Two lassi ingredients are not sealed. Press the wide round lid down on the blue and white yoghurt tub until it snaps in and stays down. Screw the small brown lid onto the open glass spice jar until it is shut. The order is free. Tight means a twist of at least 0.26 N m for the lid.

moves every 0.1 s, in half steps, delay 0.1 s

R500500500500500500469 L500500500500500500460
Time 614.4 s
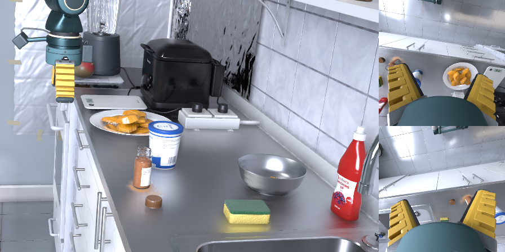C516 R443576543500600500473500596087e377500499 L422561649500600500473500596087e341503631

R509510504 L514506496501500497460
R523524512500498500500 L533516490503500489460
R542540520 L555528484504502484500
R555552526500498500500 L572538481506502478460
R563560528500498500500 L583544479506502475460
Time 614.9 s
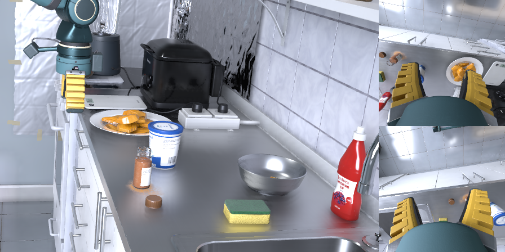C516 R450582547499600500472500596067e382503502 L431566646509600502473500596058e344505630

R564562530502496499500 L586544477505504474460
R565564532 L590544475506504471460
R565564532499496498500 L590544475507502473475
R565564532499496498500 L588544476507502473500
R565564532502496499500 L588544476507502473500
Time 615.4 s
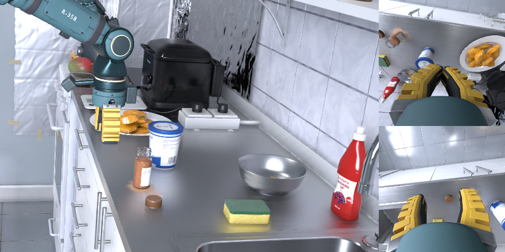C516 R467599555499600499468501595057e399517514 L455578640532594507476501597000e356511628

R566566531 L590544475508502470500
R566564531502498499500 L589544474508502470500
R562560531501496497500 L584540477507502473500
R556556528 L578538480506502475500
R545544522500498500500 L563530484505502481500
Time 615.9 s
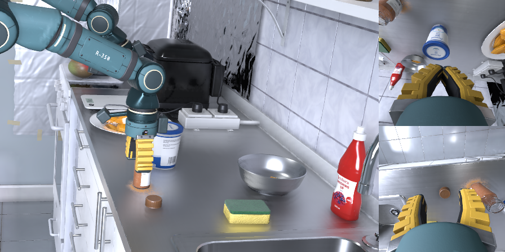C516 R485616563500600500465500594057e413540525 L479590633555583512478500598000e371521623

R532532516500498500500 L546522487503502485500
R519518510 L528512493503500489500
hold
R500500500
L498500501
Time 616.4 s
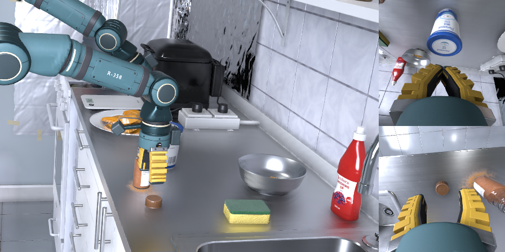C516 R491622566499600500465500594057e417555531 L487594631563577514479500598000e378527619

hold
R505516501 L508512502
R512538505 L522530506
R515556505 L534544510
R512560505 L538548510
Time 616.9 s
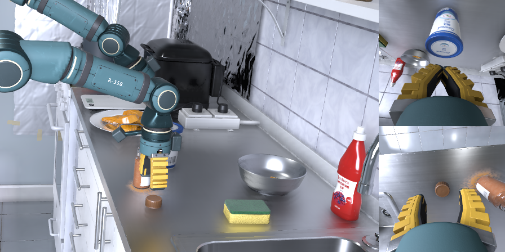C516 R493628567500600500465500594057e418559532 L490598632563577514479500598000e380530619

R506554503 L535544508
R503542501 L527538507
R500528500 L516524504
R500516500500500500469
L500500500
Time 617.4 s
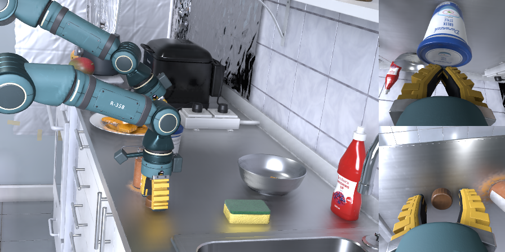C516 R494639567499600500465500594057e419570534 L498608634563577514479500598000e387543620

L500498500
hold
hold
hold
hold
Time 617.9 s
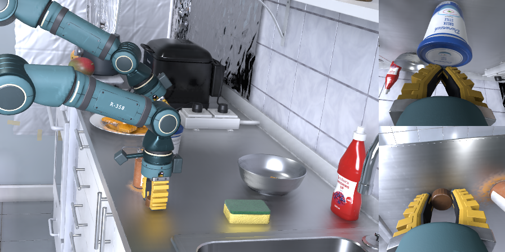C516 R494639567500600500465500594034e419571534 L498608633563577514479500598000e387543620

R500492500500488500500 L500506500
R498478501500470500492 L500512500
R497462499500450500500 L500518500
R496452500500434500504 L500522500
R494448501500426500500 L500524500
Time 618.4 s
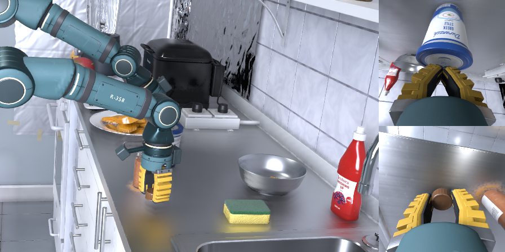C516 R493634567500600500440500580034e419567533 L498610633563576514479500598000e388544619

R492448502500420500500 L500532500
R491452505500418500500 L500538500
R490456506500418500500 L500542500
R488458507500420500500 L500546500
R489460509498420501500 L500548500
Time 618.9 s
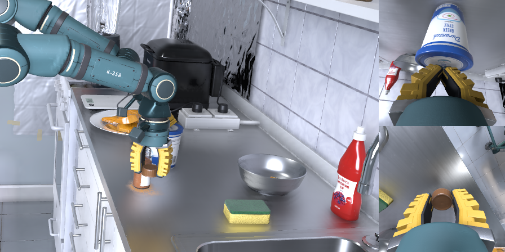C516 R490620568500600500401500517034e418556529 L498611633565575514479500598000e388545619

R490462511498418501500 L500550500
R490464511499420503500
R491464508501420502500 L500540500
R492466507500420500500 L500528500
R492466507500422500500 L500514500
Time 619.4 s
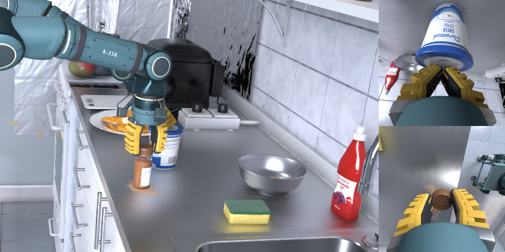C516 R486608570500600500418500443034e416548526 L498611633564575514479500598000e388545619

R491468508500430500500 L500496500
R491472505500442500500 L500486500
R493480504500458500500 L500480500
R495488503500474500500 L500482500
R498496501
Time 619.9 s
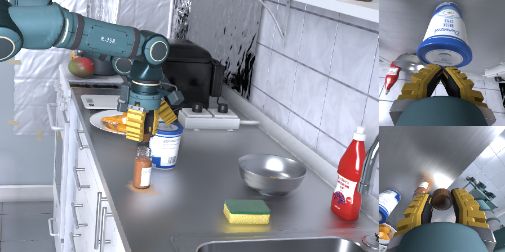C516 R484601571500600500459500409034e414543524 L498608633563577514479500598000e387544619

R500500500500498500500
hold
hold
L487490498494494497500
L471478494483484491540
L451468484472472484540
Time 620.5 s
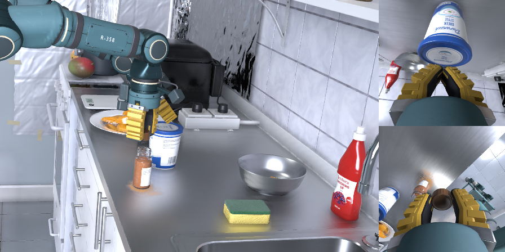C516 R484601571500600500461500408034e414543524 L497607633563576514477502597000e386542619

L437468474462462478540
L436478470449454476540
L448494466438452476539
L457510462432454475500
L460518459432454475500
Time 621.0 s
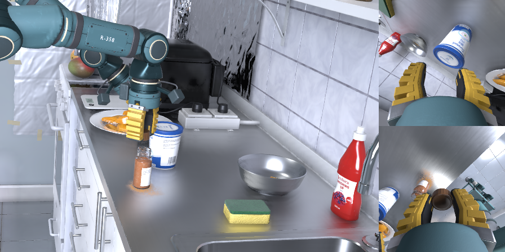C516 R484601571500600500461500408034e414543524 L482601627573567509450545573065e376522614

L460520456432454475500
L462522455431454473500e493492500
L466524457431454473500e499502505
L471526454431454473500e506512515
L476528459429460477500e508522534
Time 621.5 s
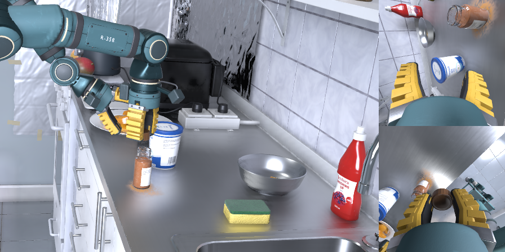C516 R484601571500600500461500408034e414543524 L471606615586551505449586504071e373519613

L481530460423472480500e510536557
L487532461421478479500e513550566
L490534459418478478500e518562566
L493534460420480477500e521572560
L495536459417480477500e524584553
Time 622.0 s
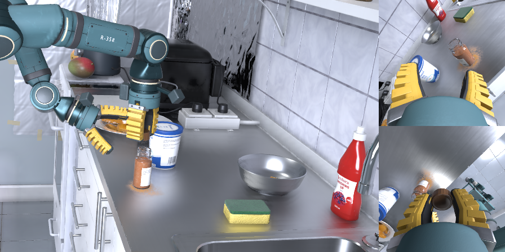C516 R484601572500600500461500408034e414543524 L466614604594535500474569432071e376529627

L497536463421480479500e525588543
L497532467429482481500e523586535
L498524473443486485500e517572525
L498520480458490487500e514558513
L498512489474494492500e508538507
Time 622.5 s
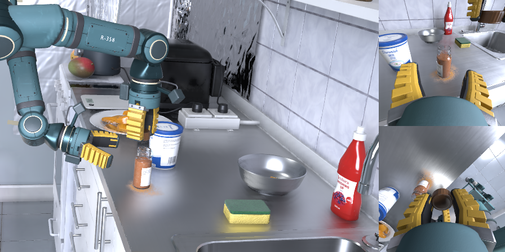C516 R484601571500600500461500408034e414543524 L465623594599517499497511401071e382551638

hold
L500502500
hold
hold
L500500500
L504502500
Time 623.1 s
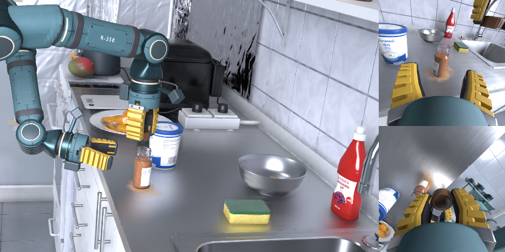C516 R484601571500600500461500408034e414543524 L465624593599514500500500400071e383556639

L521508500
L539516500
L555520503
L559518502
L554512501
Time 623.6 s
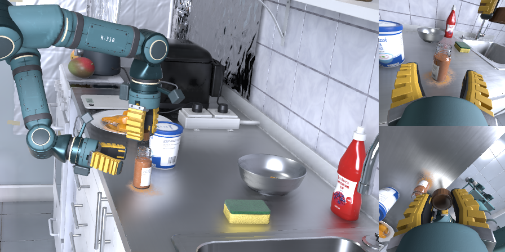C516 R484601571500600500461500408034e414543524 L473627593599514500500500400071e385560637

L546506499
L538504498
L532502500
L516500500
hold
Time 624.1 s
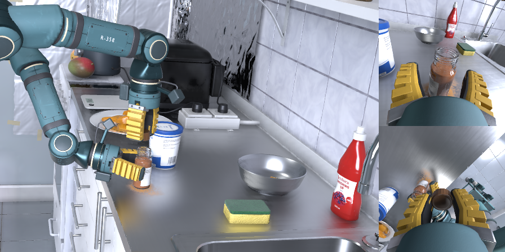C516 R484601571500600500461500408034e414543524 L485629593599514500500500400071e389566633

hold
hold
L498500501
L496500500500500500460
L497500499500500500460
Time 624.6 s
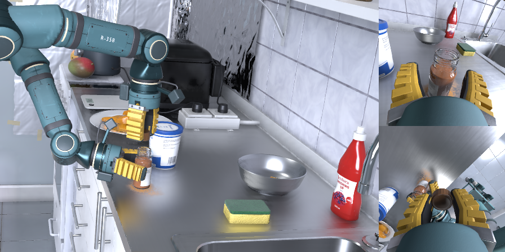C516 R484601571500600500461500408034e414543524 L485629593599514500500500400071e389566632

L500500500500500500460
hold
hold
L500500500500500500464
hold
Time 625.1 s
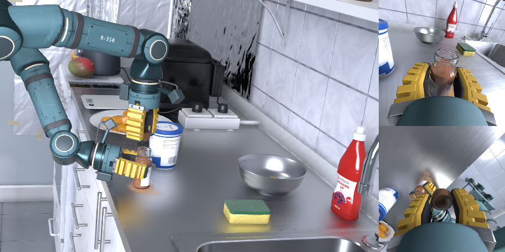C516 R484601571500600500461500408034e414543524 L485629593599514500500500400040e389566633

hold
L500498500
L495486499
R499500503 L488472495e496472498
R495500519 L480470493
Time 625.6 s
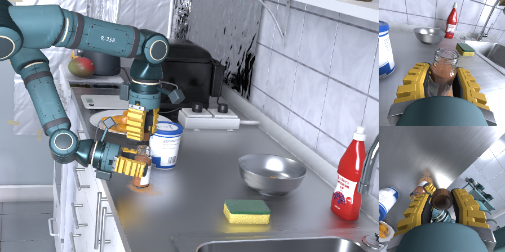C516 R484601572500600500461500408034e414543524 L484628593599514500500500400040e388565633

R488502539 L474476492
R485504553 L474486495
R485508557 L476494495
R486512552 L486498496
R485518546
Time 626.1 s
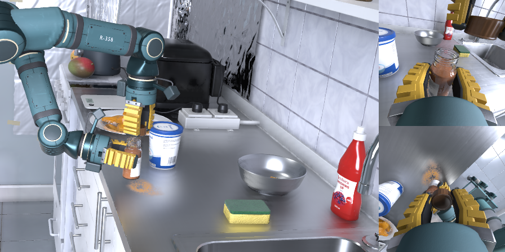C516 R480602583500600500461500408034e413546531 L478623591599514500500500400040e386558634

R491518536
R493516527
R496510516
L499500498
R500500500
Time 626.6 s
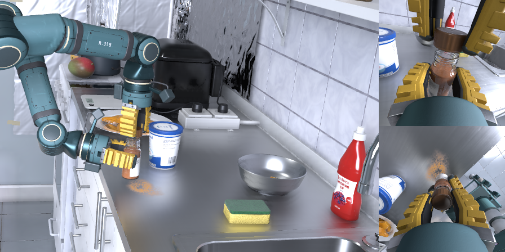C516 R478606591500600500461500408034e413550538 L478623591599514500500500400040e386558634

hold
hold
R497504499
R496510498
R496510498
R500508500500496500500
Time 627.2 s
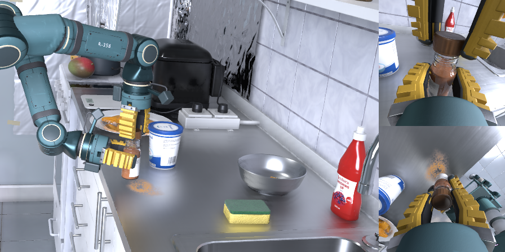C516 R478607591500600500461500408034e413550537 L478623591599514500500500400040e386558634

R500508500500484500500
R500508500500474500500
R500506500500468500500
R500504500500466500500
R500504500500466500500
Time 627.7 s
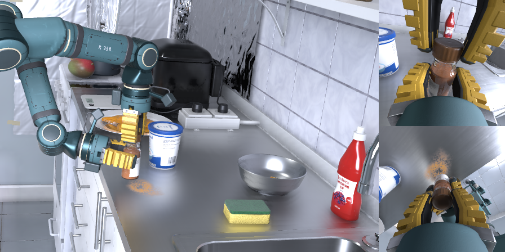C516 R478609591500600500481500402034e413550537 L478623591599514500500500400040e386558634

R500504500500470500500
R500502500500482500500
hold
hold
R500504500
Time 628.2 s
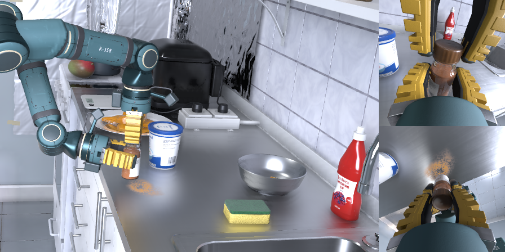C516 R478610591500600500498500400034e414551536 L478623591599514500500500400040e386558634

R500508500
R500510500
R500510500500504500490
R500506500500526500500
R500504500500554500500 L500498500
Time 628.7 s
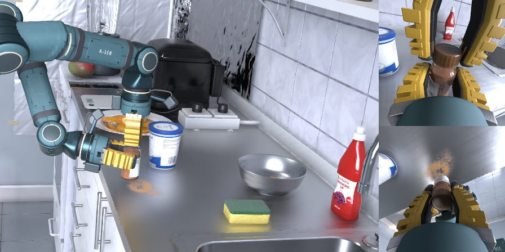C516 R478611591500600500495500400034e414552536 L478624591599514500500500400040e386558634

R500502500500580500500
R498502501500598500500
R498502501500606500500e498496504
R498502501500606500500
R500504500500608500500
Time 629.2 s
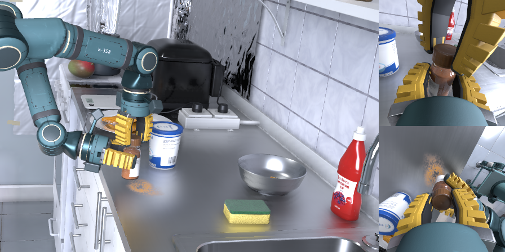C516 R478611591500600500424500435034e413551538 L478623591599514500500500400040e386558634

R498504501500608500500
R498502501500608500500
R498502501500608500500
R500502500500606500500
R501502502502606499500
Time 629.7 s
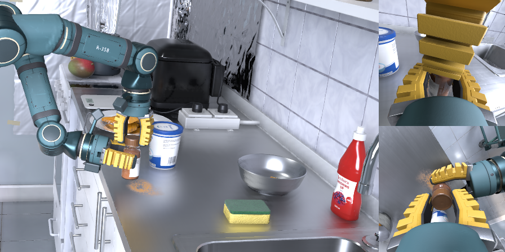C516 R478612591500600499404500529034e411549540 L478623591599514500500500400040e386558634

R499502503502608499500
R499502503500606500500
R501502502500606500500
R501502502502606499500
R500502500502608499500
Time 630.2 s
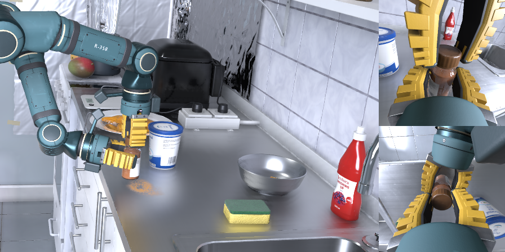C516 R478612591500600500471500596034e410548543 L478623591599514500500500400040e386558634

R500502500502608499500
R501502502500604500500
R501502502500606500500
R501500502500608500500
R500500500500606500500
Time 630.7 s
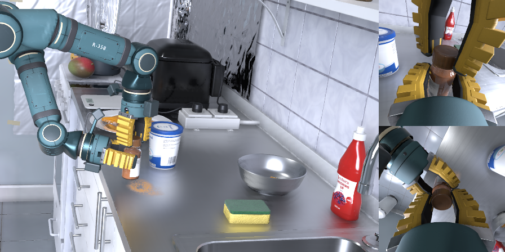C516 R478612591500600500565500576034e408547546 L478623591599514500500500400040e386558634

R500502500500598500500
R500502500500590500500
R501502502500580500500
R501500502499570498500
R502500499499560498500
